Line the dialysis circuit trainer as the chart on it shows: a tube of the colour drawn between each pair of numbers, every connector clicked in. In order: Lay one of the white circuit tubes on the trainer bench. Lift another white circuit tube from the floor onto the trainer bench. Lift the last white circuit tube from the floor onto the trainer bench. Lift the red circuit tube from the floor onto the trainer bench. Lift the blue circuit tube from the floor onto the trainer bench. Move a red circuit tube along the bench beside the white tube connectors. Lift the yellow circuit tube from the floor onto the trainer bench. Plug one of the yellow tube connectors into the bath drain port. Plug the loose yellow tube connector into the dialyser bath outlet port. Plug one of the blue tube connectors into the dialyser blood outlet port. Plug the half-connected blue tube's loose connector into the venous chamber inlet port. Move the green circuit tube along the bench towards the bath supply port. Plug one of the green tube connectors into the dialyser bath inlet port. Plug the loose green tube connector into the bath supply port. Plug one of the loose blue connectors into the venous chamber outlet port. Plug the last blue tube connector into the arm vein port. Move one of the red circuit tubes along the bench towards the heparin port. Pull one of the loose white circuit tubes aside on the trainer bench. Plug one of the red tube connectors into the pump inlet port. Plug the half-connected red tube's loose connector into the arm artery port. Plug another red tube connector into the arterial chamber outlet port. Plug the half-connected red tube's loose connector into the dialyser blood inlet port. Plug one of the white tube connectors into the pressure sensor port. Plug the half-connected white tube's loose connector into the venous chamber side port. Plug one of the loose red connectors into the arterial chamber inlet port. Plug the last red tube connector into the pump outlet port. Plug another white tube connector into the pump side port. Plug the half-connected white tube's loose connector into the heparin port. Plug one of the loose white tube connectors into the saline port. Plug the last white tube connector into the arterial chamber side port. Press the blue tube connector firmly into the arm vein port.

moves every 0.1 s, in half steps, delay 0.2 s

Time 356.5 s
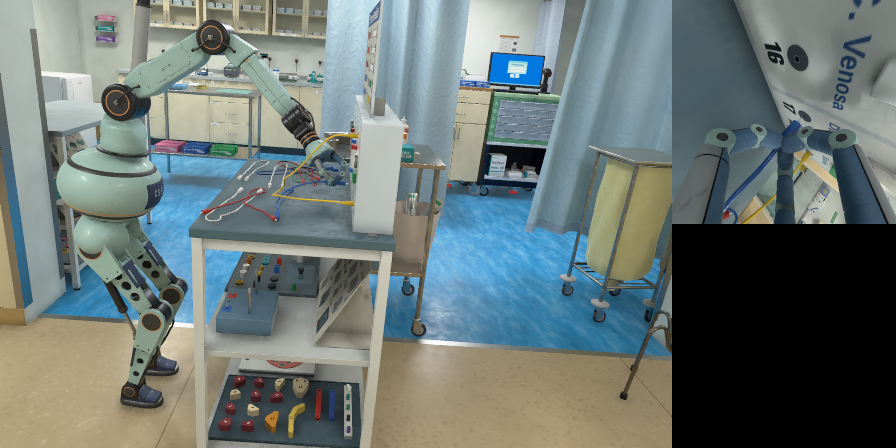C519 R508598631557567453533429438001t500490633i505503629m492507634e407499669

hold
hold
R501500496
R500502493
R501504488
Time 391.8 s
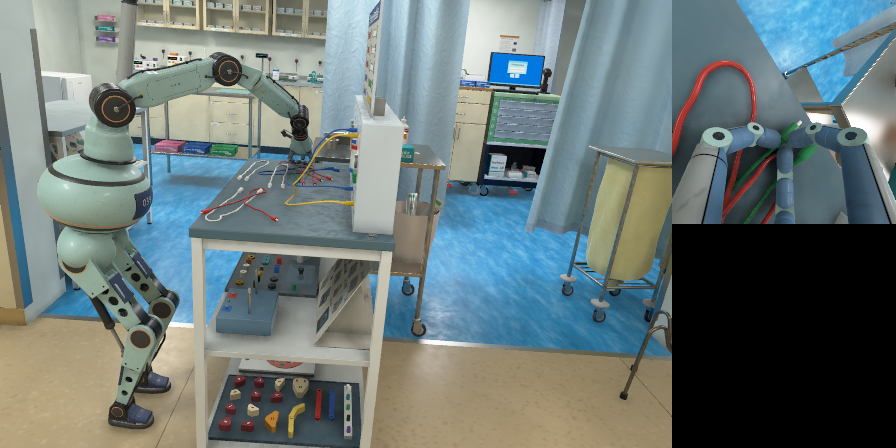C519 R472616775504582557589471535009t500488632i511506633m490507633e406522695

Ri496498500
R499506502i496498500
Rt500501500i499500499m501498499
Rt500504498i496498496m505496496
R498506499
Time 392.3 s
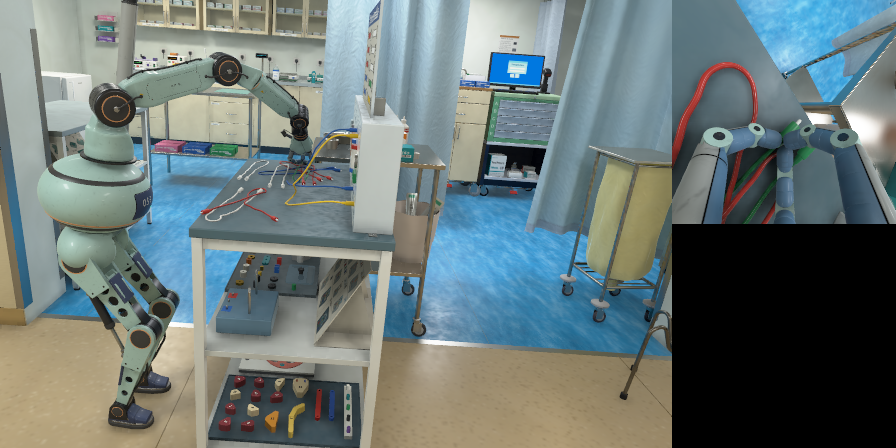C519 R472615775504582557589471535006t500488632i507504633m490507633e406522695

Ri496498497
Rt500504498m505495496
Ri497498498m506494495
Rt500505497i497498498m507494495
Ri496497497m507493494
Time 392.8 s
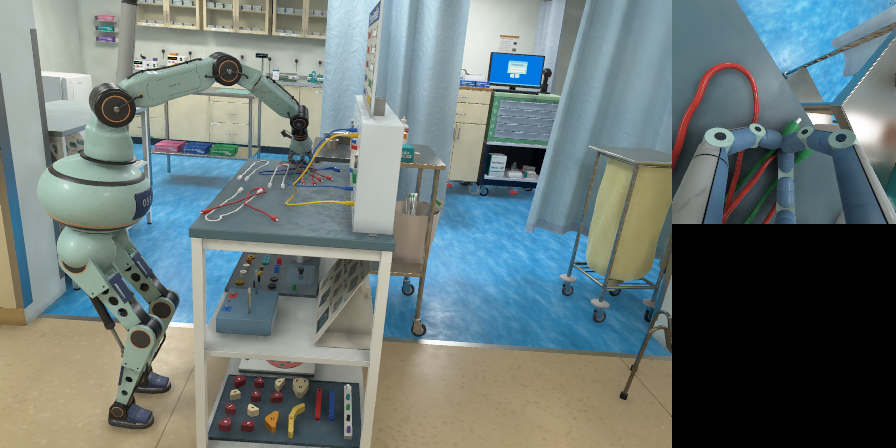C519 R471616775504582557589471535003t500489632i504503630m491508632e406522695

R498504499t500506496i495497497m508493494
hold
R498502499t500508495i494497495m508492493
R498500499i493496494m508492493
R500494500t500504498i496498497m504495497
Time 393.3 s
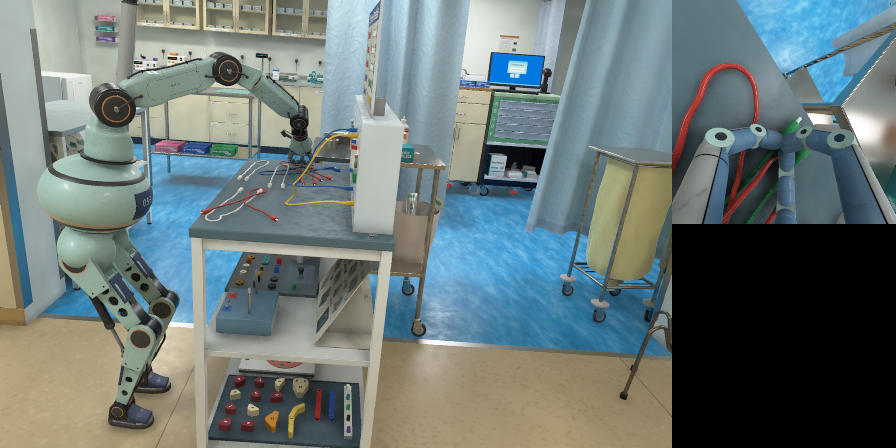C519 R471616775504582557589471535000t500490631i504502630m494507631e406522695

R501486498t500503502i498499503m501497502
R500476497i498499502
R499468494t500504501i497499502m503497501
R501462491t500507498i495497499m505496499
R504464488t500508498m506496499
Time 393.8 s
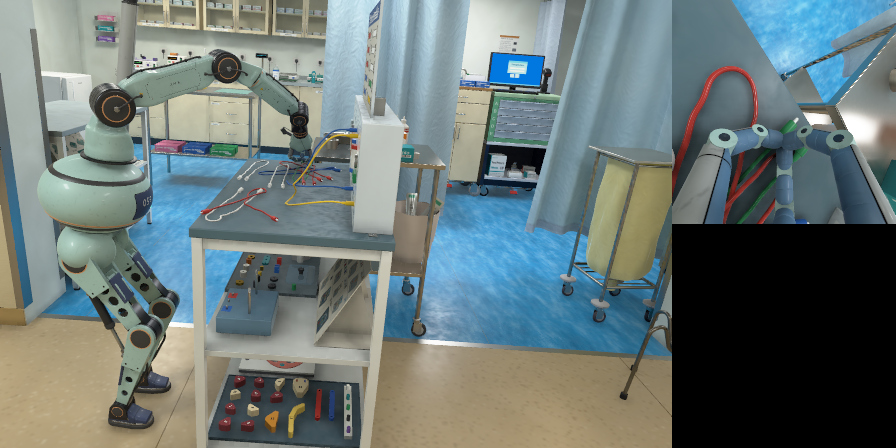C519 R471611774504582557589471535000t500491635i505503634m492505634e405519694

R504476491t500505496i497498496m505497496
Rt500505496i497498496m505497496
R500500500t500503497i499499498m504498497
Rt500504497i497498497m505497497
Ri496498497m505497496
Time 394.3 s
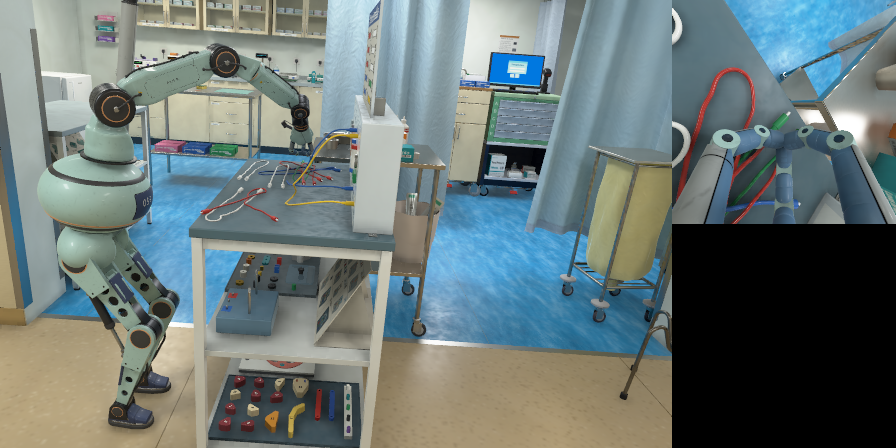C519 R472606772504582557589471535000t500493635i505504634m493504635e405515693

Rt500503497i497498497m504497496
Rt500498497i502501498m500500497
Rt500491499i508504499m493503498
Rt500488500i511506500m490505499
Rt500491500i509505500
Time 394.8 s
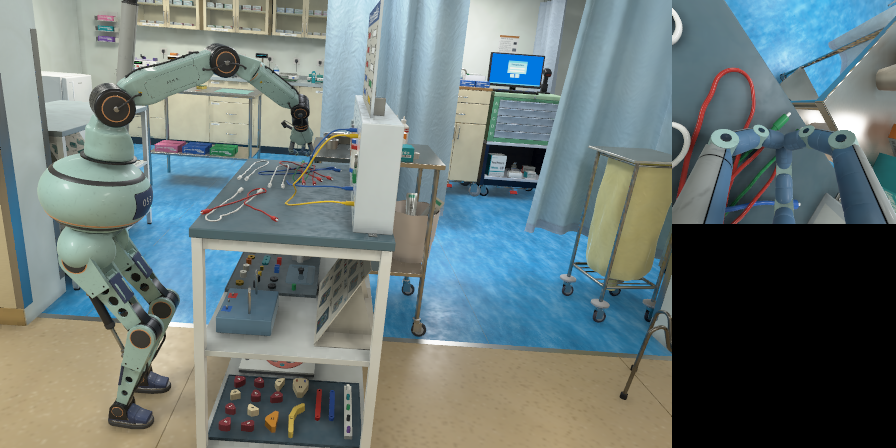C519 R472606772504582557589471535003t500490633i507505632m492504633e405515693

Rm495503500
Rt500499499
Rt500500499m500501500
hold
Ri500499500
R500496500
R500484500
R500476500
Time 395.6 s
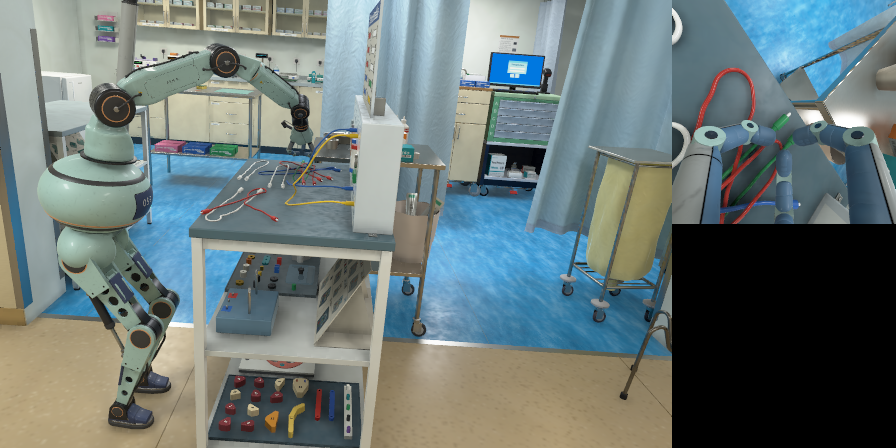C519 R472606772504582557589471535021t500481632i516509633m484509633e405515693

R500474500
R500480500
hold
hold
R500500500
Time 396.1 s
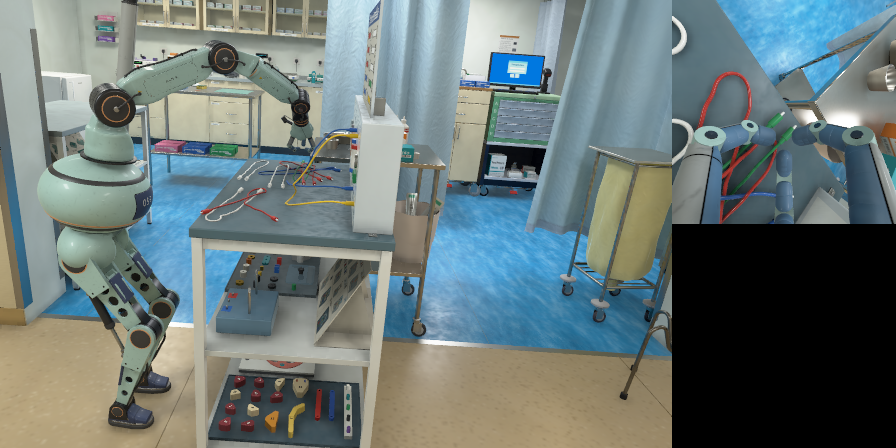C519 R472600772504582557589471535021t500481632i516509632m484509633e404513692

hold
R500494500
R501480498
R503482492500498500500
R508514481500494500500
R512542476500492500500
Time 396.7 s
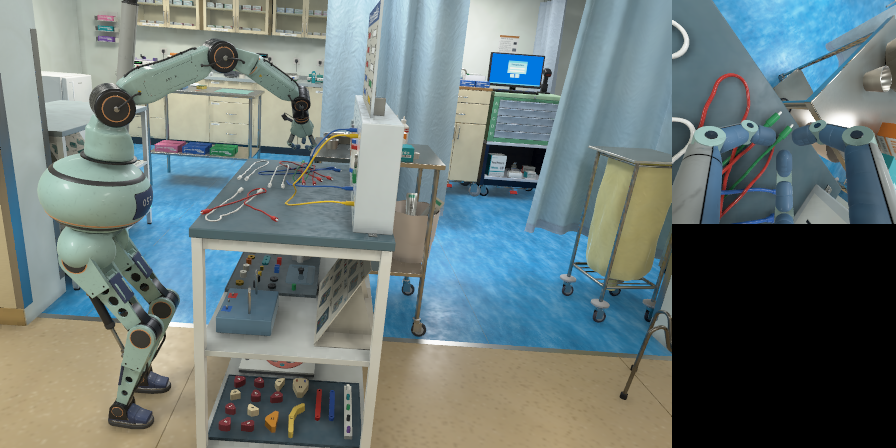C519 R472597772504582557589471535021t500481632i516509632m484509633e403511691

R509546480500494500500
R506532487
hold
hold
R500500500
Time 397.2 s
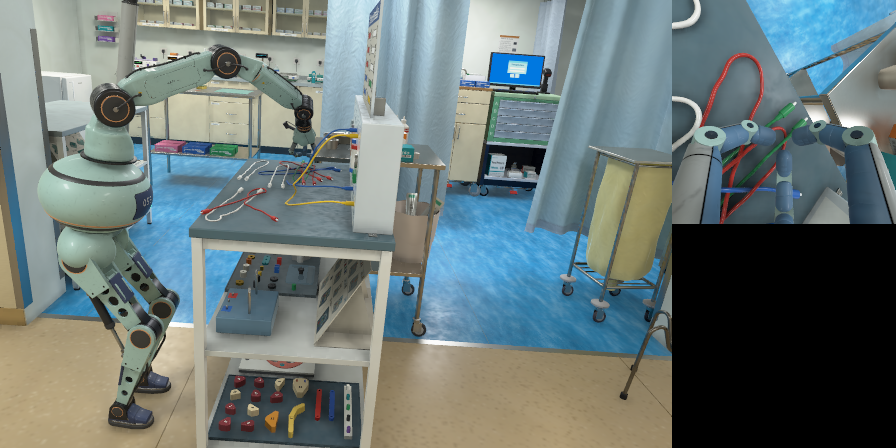C519 R474606768501582557587471539021t500481632i516509632m484509633e407516690

hold
R500496500
R500482500
R500464497
R499446492
R498458489
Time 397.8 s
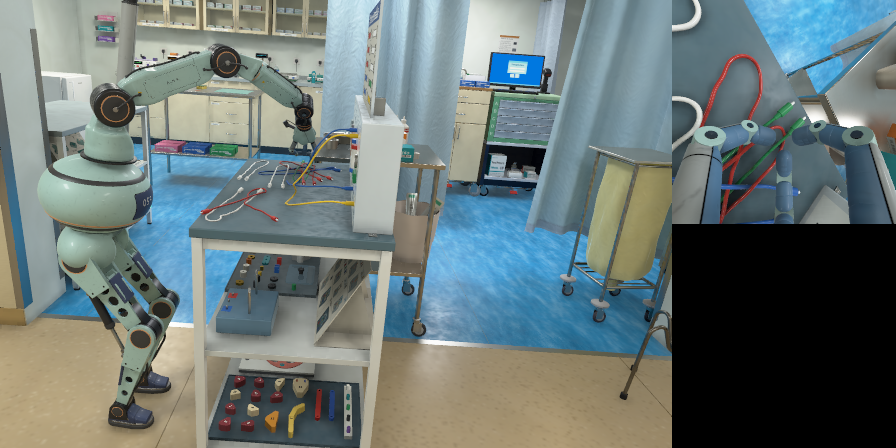C519 R474602767501582557588471539021t500481632i516509632m484509633e406514690

R499508494
R499550504
R500552510
R501532508
R499514504
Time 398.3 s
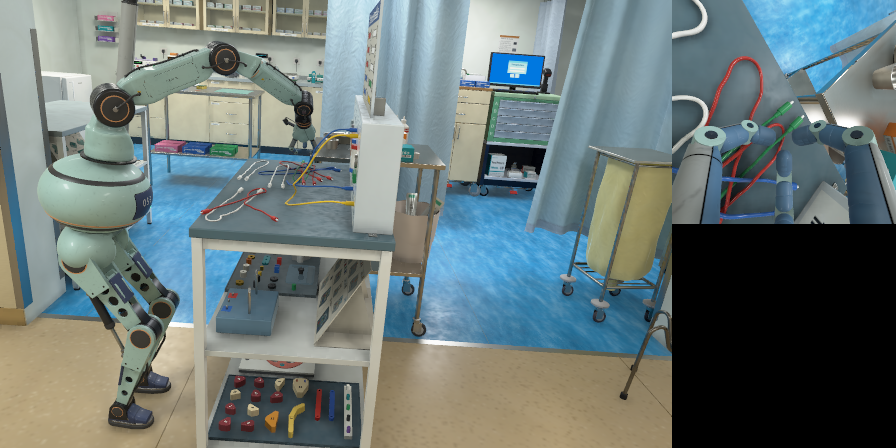C519 R474604767501582557587471539021t500481632i516509632m484509633e406515690

hold
R500500500
hold
R500502503
R498502513
R495504524
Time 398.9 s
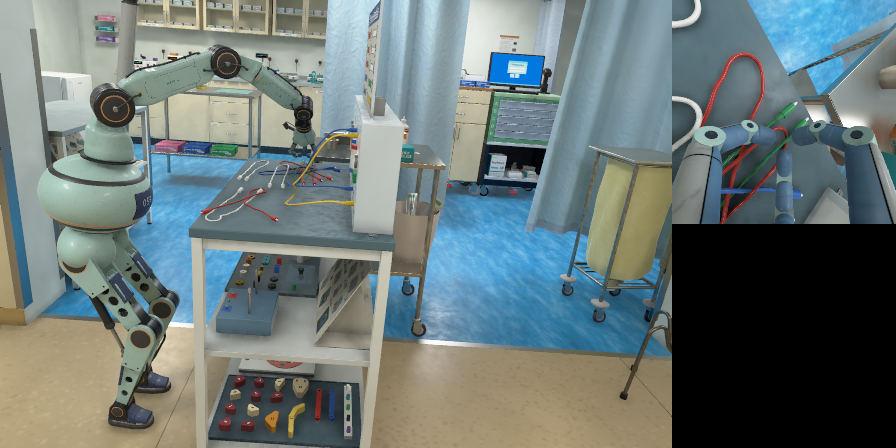C519 R474606768501582557587471539021t500481632i516509632m484509633e407516691

R493510534
R494516540
R495522535
R497528525
R499528512
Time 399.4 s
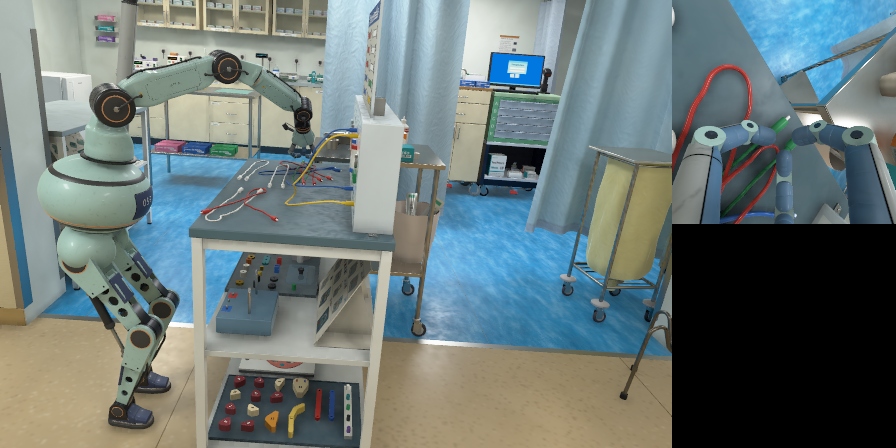C519 R472609776501582557587472539021t500481632i516509632m484509633e406520694

R499524504
R499520502
R500512500
R499510502
R499508502
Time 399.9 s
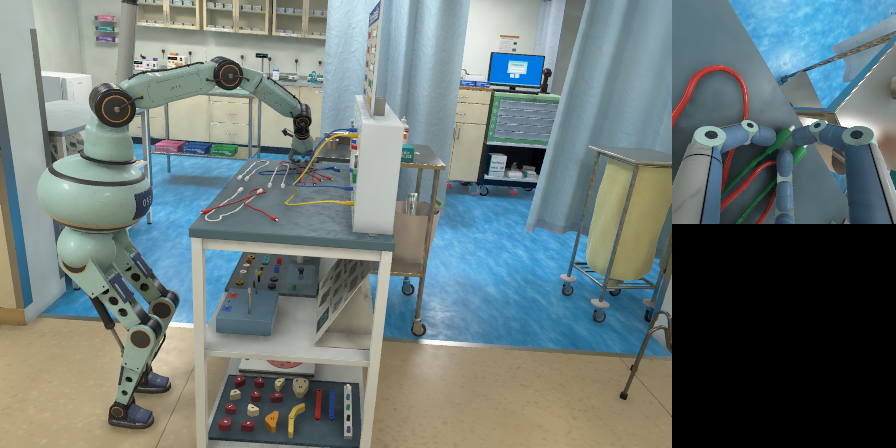C519 R472615778502582557587471539021t500481632i516509632m485510632e407526697

R500508497m498498501
R500508493
R500508490
R498508489
R499506487t500500501m496497502
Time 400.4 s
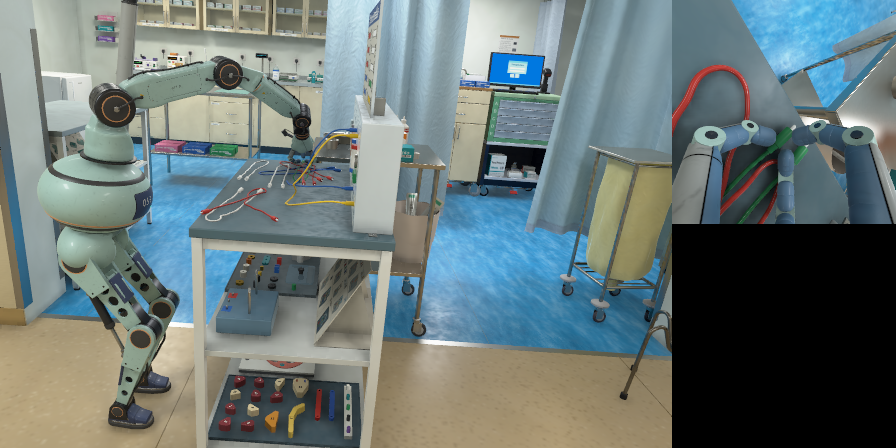C519 R472615777502582557587471539020t500482632i516509632m487511632e407525696

R500506490m495497502
Rm494497502
hold
Rm493497502
Rm493496502
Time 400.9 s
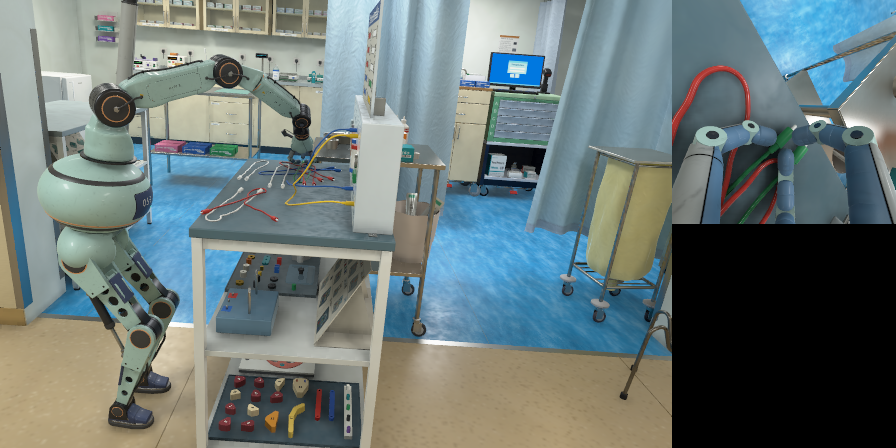C519 R472615776502582557587471539019t500482633i516509632m487510632e407524696

Rm492496502
R500508497
Rt500499500
R500510497m492497502
hold
R498510499
R500510500500502503500m492497502
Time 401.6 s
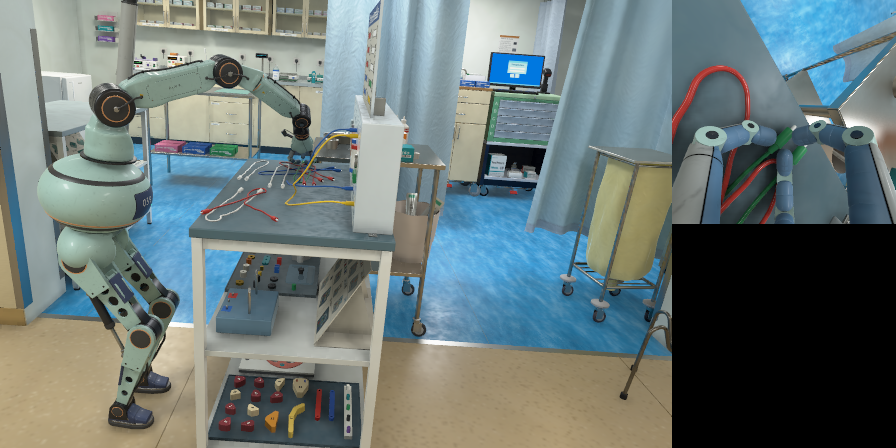C519 R472615776502582557587470539020t500482632i516509632m485509632e407524696

Rm491497502
R498512499t500499501
hold
Rm491497503
hold
hold
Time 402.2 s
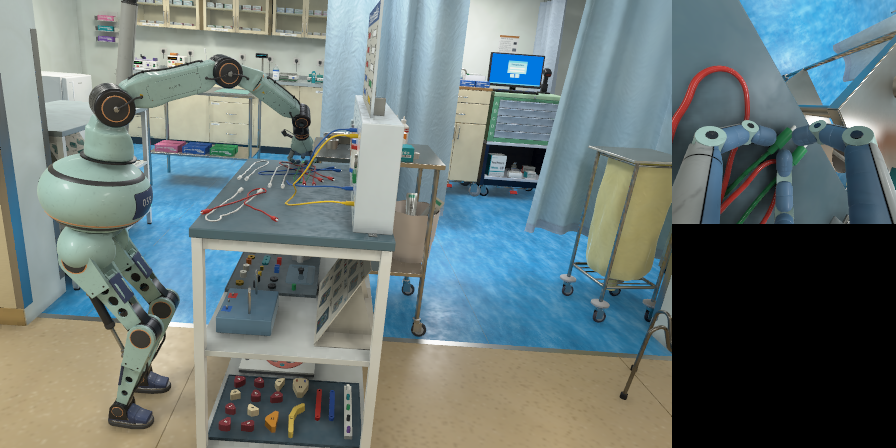C519 R472615776502582557587470539020t500482633i516509632m485509632e407524696

R500506497
R501502496
R499502492500500503500t500499500
R498506486
R498510489
R499514494t500501499
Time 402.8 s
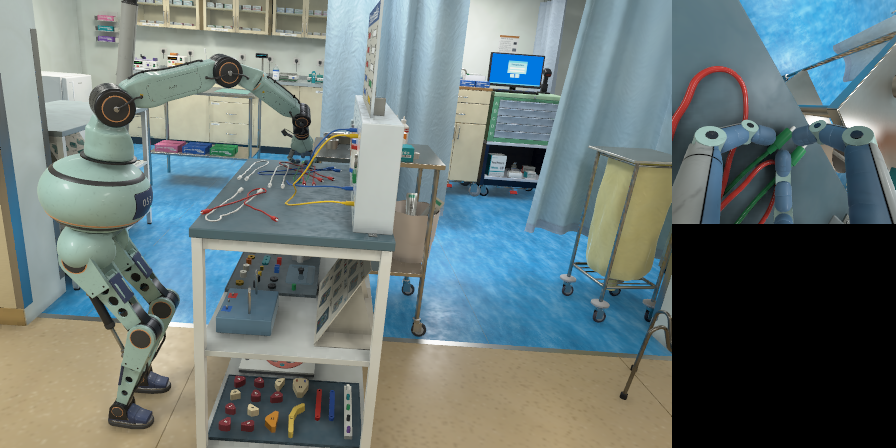C519 R472614775502582557587471540022t500481633i516509632m483509633e407523695

R500514497m494497501
Rt500501500
R500512497500500503500
Rm494497502
hold
